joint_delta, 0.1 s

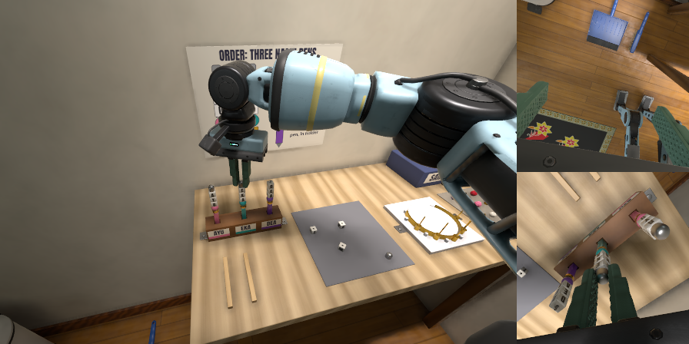R joints 137 20 -97 76 104 -92 -92, 587 -104 170, 0 0 -100, 54 84 0, 13. L joints -1 125 43 98 119 -89 30, 489 381 246, 0 0 -100, 0 -100 0, 110. Torso joints 329. Base. Head -18 36. Camera 222 -27 465, 77 -25 -59, -31 -95 0

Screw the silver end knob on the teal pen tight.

R519499476501520514782494 L503500501499501497500500 T497
